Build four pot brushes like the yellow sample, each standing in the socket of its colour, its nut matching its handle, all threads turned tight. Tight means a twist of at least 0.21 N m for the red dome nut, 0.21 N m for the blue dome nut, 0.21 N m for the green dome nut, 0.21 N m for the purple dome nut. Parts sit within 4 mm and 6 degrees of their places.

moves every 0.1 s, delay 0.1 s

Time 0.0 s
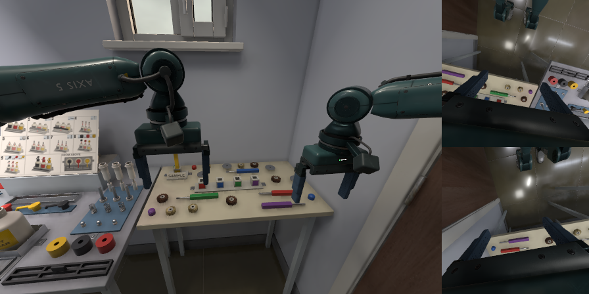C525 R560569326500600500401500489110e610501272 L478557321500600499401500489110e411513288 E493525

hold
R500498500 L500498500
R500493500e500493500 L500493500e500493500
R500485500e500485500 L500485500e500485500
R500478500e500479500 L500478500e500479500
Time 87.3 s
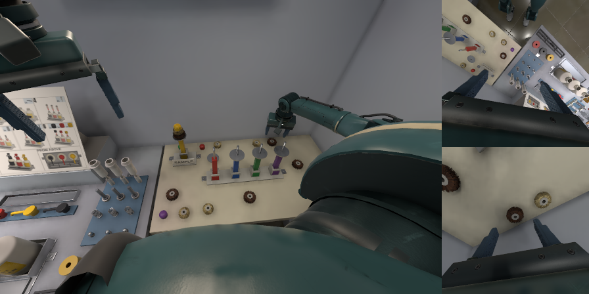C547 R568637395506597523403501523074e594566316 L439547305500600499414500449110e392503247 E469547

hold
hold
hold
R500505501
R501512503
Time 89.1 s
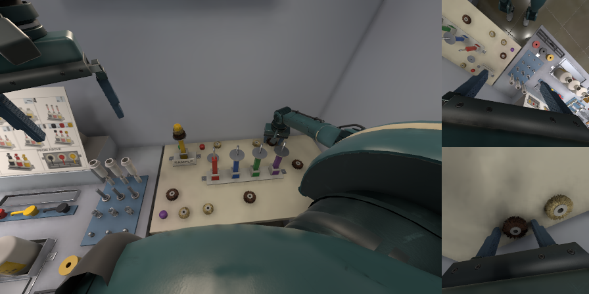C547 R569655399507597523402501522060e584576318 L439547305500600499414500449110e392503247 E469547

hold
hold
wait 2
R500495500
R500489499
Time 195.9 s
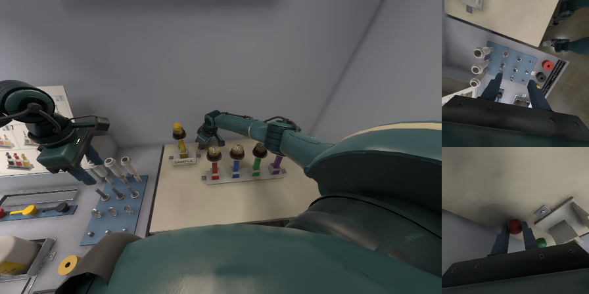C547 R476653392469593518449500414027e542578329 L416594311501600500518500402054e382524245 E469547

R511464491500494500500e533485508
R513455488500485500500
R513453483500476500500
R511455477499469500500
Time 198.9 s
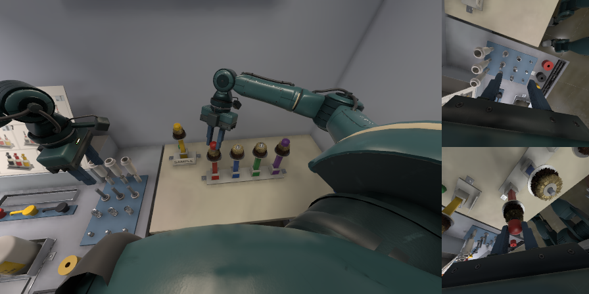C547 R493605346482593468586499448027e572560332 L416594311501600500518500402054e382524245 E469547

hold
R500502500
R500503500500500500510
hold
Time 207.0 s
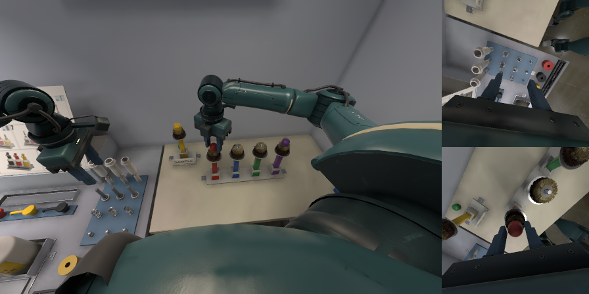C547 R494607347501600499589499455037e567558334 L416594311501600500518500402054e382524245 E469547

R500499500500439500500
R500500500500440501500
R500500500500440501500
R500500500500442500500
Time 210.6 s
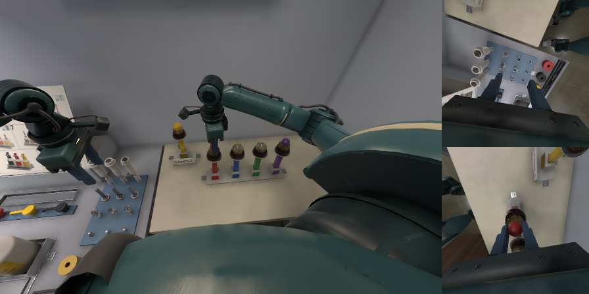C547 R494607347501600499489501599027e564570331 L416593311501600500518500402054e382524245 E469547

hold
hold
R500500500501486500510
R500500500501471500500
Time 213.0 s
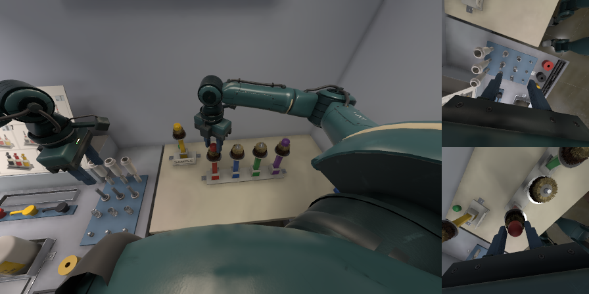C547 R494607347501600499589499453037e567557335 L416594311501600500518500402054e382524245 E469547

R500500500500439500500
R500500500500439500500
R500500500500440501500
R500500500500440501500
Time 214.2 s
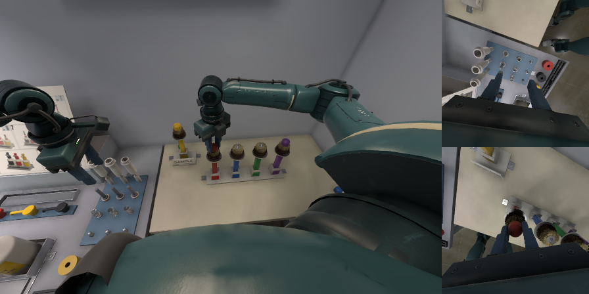C547 R494608347501600499582500557028e568555335 L416594311501600500518500402054e382524245 E469547

R500499500500560499500
R500499500500561500500
R500500500500561500500
R500500500500561499500e499502500
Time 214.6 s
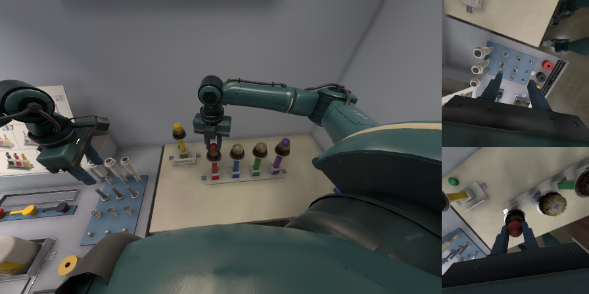C547 R494608347501600499596499471028e568557334 L416594311501600500518500402054e382524245 E469547

R500500500500562499500
R500500500500560500500
R501500500500561500500
R500499500499561500500
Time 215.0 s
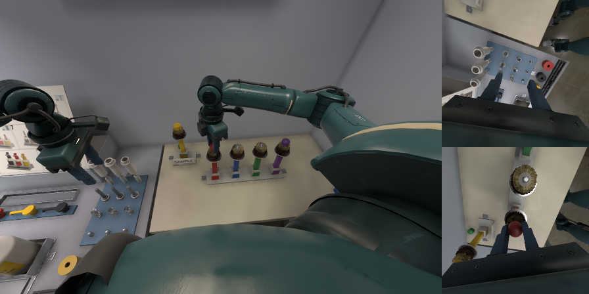C547 R494608347501600500538499407028e567559334 L416593311501600500518500402054e382524245 E469547

R500500500499561500500
R500500500500561500500e499503499
R500500499500561500500
R500499500500561500500
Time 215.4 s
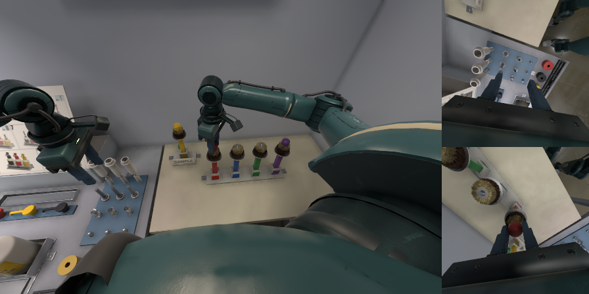C547 R494608347501600500451500413028e567561333 L416593311501600500518500402054e382524245 E469547

R500500500500560500500
R500500500500560501500
R500500500500562501500
R499499500500562500500e499505499
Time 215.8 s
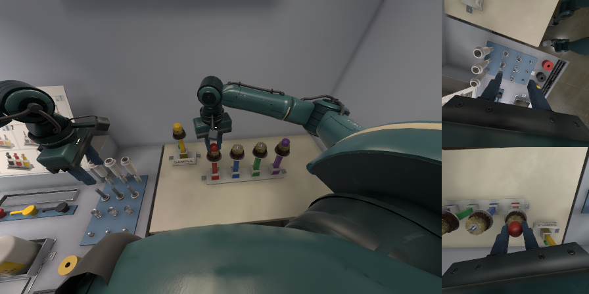C547 R494608347501600500402501483028e566564333 L416594311501600500518500402054e382524245 E469547

R499499500500560500500
R500499500500561501500
R500500501500561501500
R500500501500559500500
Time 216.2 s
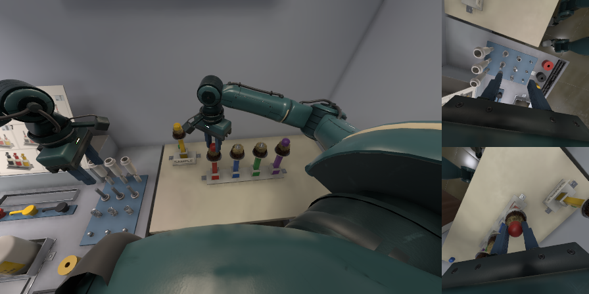C547 R494608346501600499425502567028e565567332 L416593311501600500518500402054e382524245 E469547

R500500500501549500500
R500500500501538500500e500503498
R500500500501521500500
hold
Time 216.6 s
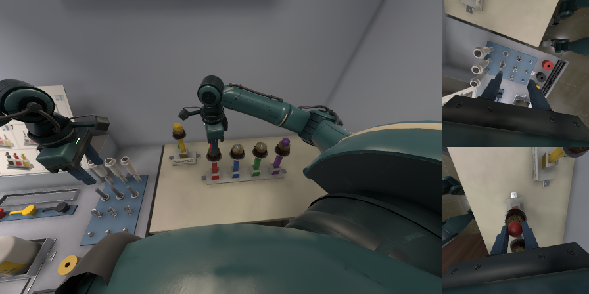C547 R494608346501600499488501599028e565570331 L416593311501600500518500402054e382524245 E469547

hold
R500499501
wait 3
R500499501
hold
hold
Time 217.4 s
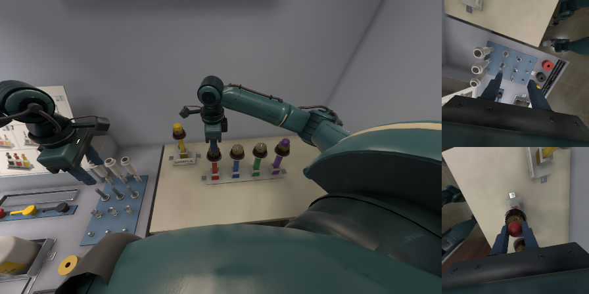C547 R494608347501600499495501600028e564570331 L416594311501600500518500402054e382524245 E469547

R500499501501487500510
R500499500501471500509
R500500500500455500500
R500500499500446500500
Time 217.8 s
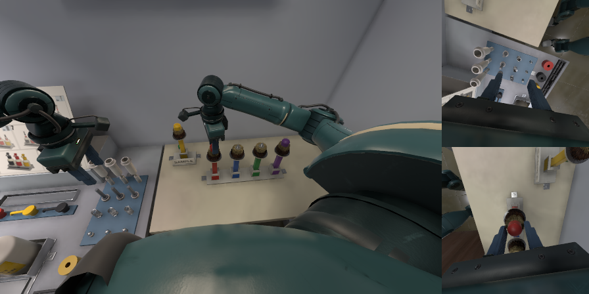C547 R494608347501600499467501594037e565569331 L416594311501600500518500402054e382524245 E469547

R500500500500440500500
R500500500500439500500
R500501500500439500500
R500500500500439501500e504490503
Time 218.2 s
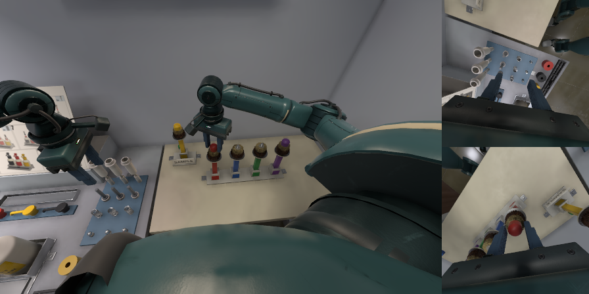C547 R494608347501600499406501535037e565567332 L416594311501600500518500402054e382524245 E469547

R500500499500440500500
R500500500500439500500
R500500500500439500500
R500500500500439500500
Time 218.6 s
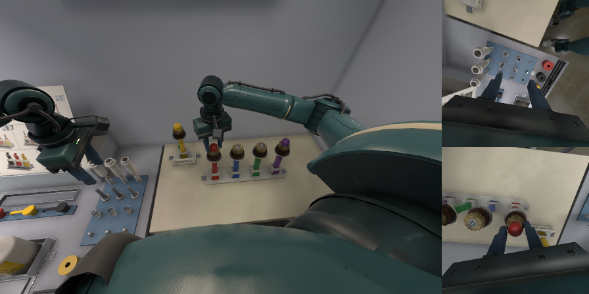C547 R494608347501600499414500450037e566563333 L416594311501600500518500402054e382524245 E469547

R500500500500439500500
R500500500500439500500
R500500500500440500500e502492502
R500500499500440500500
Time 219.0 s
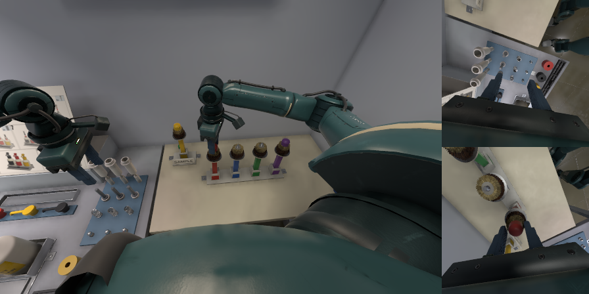C547 R494608347501600499485499401037e567561334 L416594311501600500518500402054e382524245 E469547

R500500500500440500500
R500500500500439500500
R500500500500439500500
R500499500500439500500
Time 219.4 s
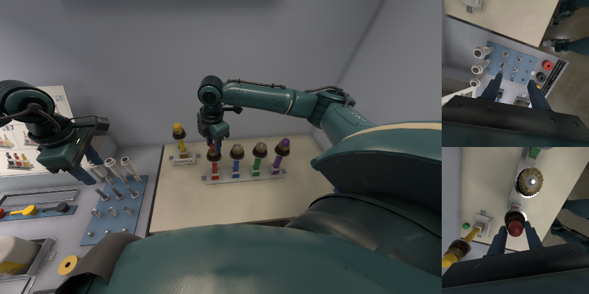C547 R494608347501600499567499426037e567559334 L416594311501600500518500402054e382524245 E469547

R500500500500438500500
R500500500500439501500e503493501
R500500500500440501500
R500500500501439500500
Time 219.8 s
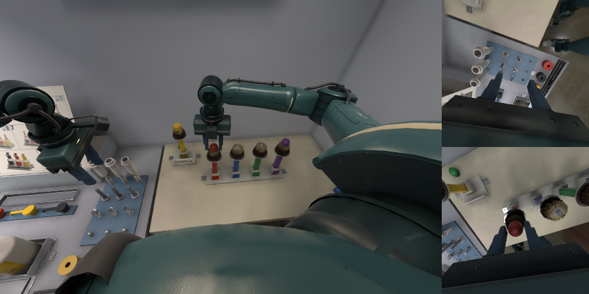C547 R494607347501600499600499506037e567556335 L416594311501600500518500402054e382524245 E469547

R500500500500439500500
R500500500500441500500
R500500500500450500500
R500500500500464500481
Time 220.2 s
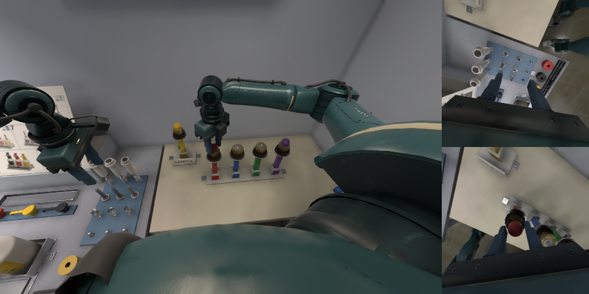C547 R494608347501600499560500580037e568555335 L416594311501600500518500402054e382524245 E469547

R500500500500493500500
R500500500500521500500e501499500
R500500500500542500500
R500500500500555500500
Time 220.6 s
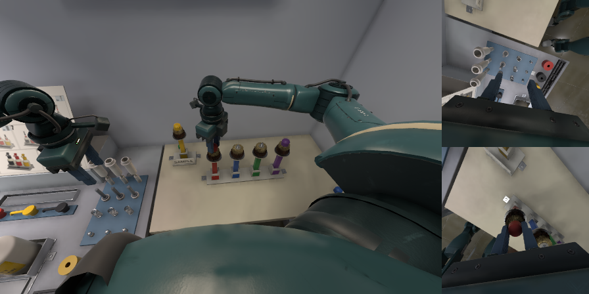C547 R494608347501600499561500579026e568554335 L416594311501600500518500402054e382524245 E469547

R500500500500560500500
R500500500500560500500
R500500500500560500500e499501500
R500500500500561500500
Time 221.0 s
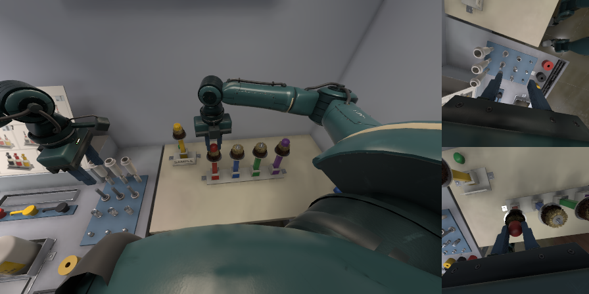C547 R494608347501600499600499504026e568556335 L416594311501600500518500402054e382524245 E469547

R500500500500562500500
R500500500500561500500
R500500500500561500500
R500500500500561500500
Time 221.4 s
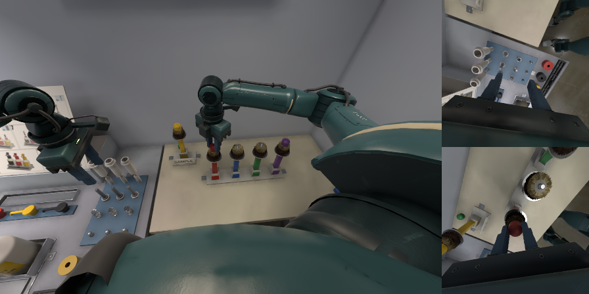C547 R494608347501600499565499424026e567558334 L416594311501600500518500402054e382524245 E469547

R500500500500561500500
R500500500500560500500e499504499
R500500501500561500500
R500500501500560500500
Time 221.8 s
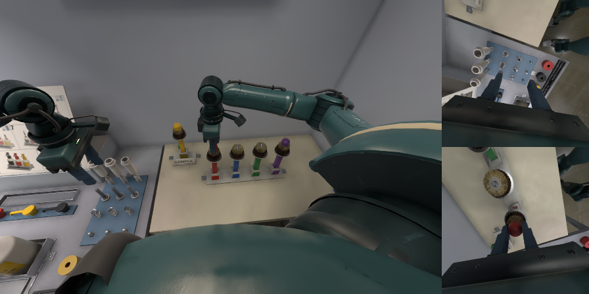C547 R494608347501600500482500402026e567560334 L416594311501600500518500402054e382524245 E469547

R500500500500560500500
R500500500500561500500e499504499
R500500500500561500500
R500500500500561500500
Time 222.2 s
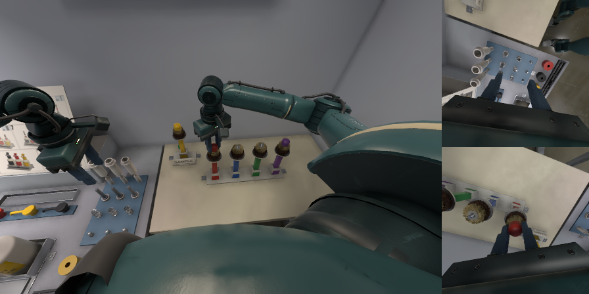C547 R494608347501600499412501452026e567563333 L416594311501600500518500402054e382524245 E469547

R500500500500561500500
R500500501500561500500
R500500501500561500500e499505498
R500500500500561500500
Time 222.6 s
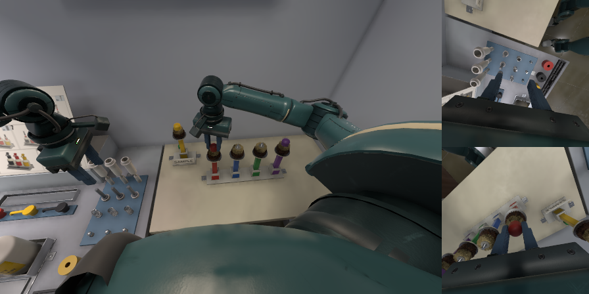C547 R494608347501600499408502539026e566566332 L416594311501600500518500402054e382524245 E469547

R500500500500560500500
R500500500501559500500
R500500500501550500500
R500500500500537500500
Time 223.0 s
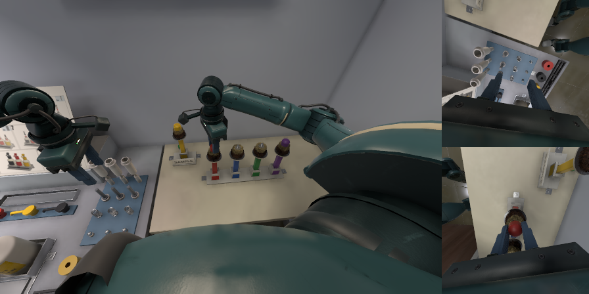C547 R494608347501600499470501595026e565569331 L416594311501600500518500402054e382524245 E469547

R500500501500521500500
hold
hold
hold
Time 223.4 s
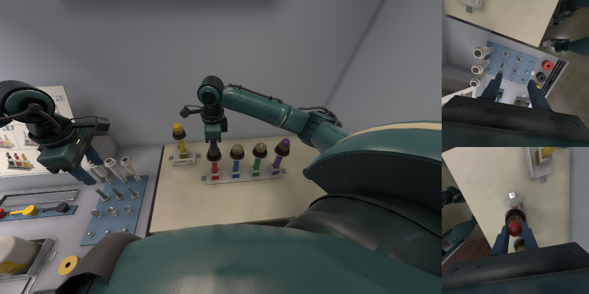C547 R494608347501600499495501600026e564571330 L416594311501600500518500402054e382524245 E469547

hold
hold
R500501500
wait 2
R500501500501488500511e503495502
R500501500501474500500
R500501500500460500500
R500500499500450500500
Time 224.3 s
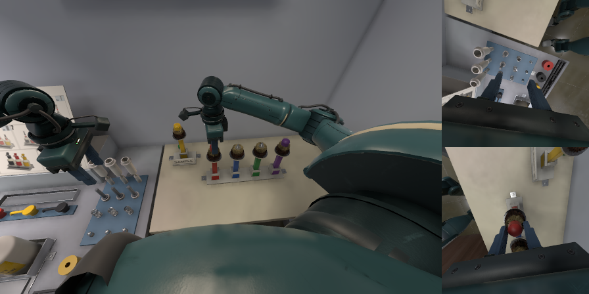C547 R494608347501600500478501598037e565569331 L416594311501600500518500402054e382524245 E469547

R500499500500445500500
R500499500500445500500
R500500500500445500500
R500500500500444500500
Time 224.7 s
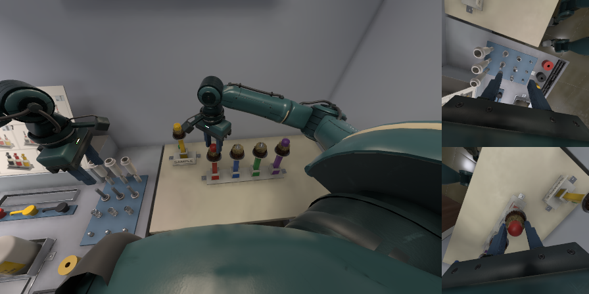C547 R494608347501600500416501555037e566567332 L416594311501600500518500402054e382524245 E469547

R500500500499445500500e502491503
R500500500499445500500
R500500500500444500500
R500500500500445500500
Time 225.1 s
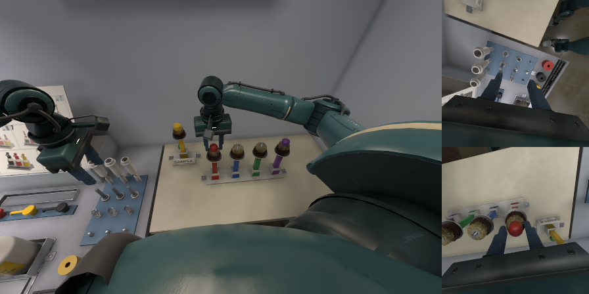C547 R494608347501600499403501477037e566563333 L416594311501600500518500402054e382524245 E469547

R500500500500445500500
R500500500500444500500
R500500500500445500500
R500500500500446500500e501492502
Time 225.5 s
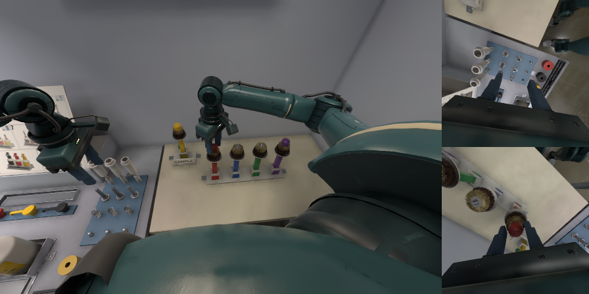C547 R494608347501600499450500413037e567562333 L416594311501600500518500402054e382524245 E469547

R500500500500455500500
R500500500500468500480
R500500500500495500500
R500500500500521500500
